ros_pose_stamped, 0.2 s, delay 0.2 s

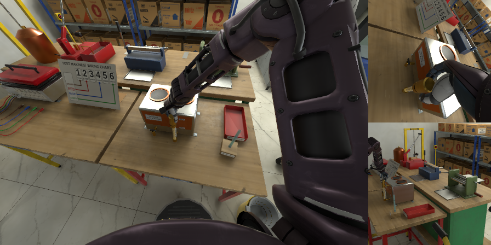R 481 43 232, -13 -9 -99, 82 55 -16, 40, tips 12 13 104, 20 65 105, 5 66 105, -8 33 55, -18 33 50. Base. Camera 126 -2 651, 61 -1 -79, -2 -100 0
pose: {position: {x: 0.4815, y: 0.0431, z: 0.2321}, orientation: {x: -0.470, y: -0.879, z: 0.070, w: 0.034}}
gripper: {position: 0.0403}
thumb: {thumb_x: 0.0124, thumb_y: 0.0128, thumb_z: 0.1043}
index: {index_x: 0.0197, index_y: 0.0655, index_z: 0.1052}
middle: {middle_x: 0.0052, middle_y: 0.0659, middle_z: 0.1054}
ring: {ring_x: -0.0080, ring_y: 0.0334, ring_z: 0.0555}
little: {little_x: -0.0182, little_y: 0.0330, little_z: 0.0495}
base: {forward: 0.0000, left: 0.0000, turn_left: 0.000}

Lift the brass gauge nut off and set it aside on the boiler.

pose: {position: {x: 0.4827, y: 0.0438, z: 0.2321}, orientation: {x: -0.743, y: -0.669, z: 0.022, w: 0.025}}
gripper: {position: 0.0387}
thumb: {thumb_x: 0.0123, thumb_y: 0.0153, thumb_z: 0.1043}
index: {index_x: 0.0197, index_y: 0.0630, index_z: 0.1052}
middle: {middle_x: 0.0052, middle_y: 0.0634, middle_z: 0.1054}
ring: {ring_x: -0.0081, ring_y: 0.0338, ring_z: 0.0548}
base: {forward: 0.0001, left: 0.0000, turn_left: 0.000}
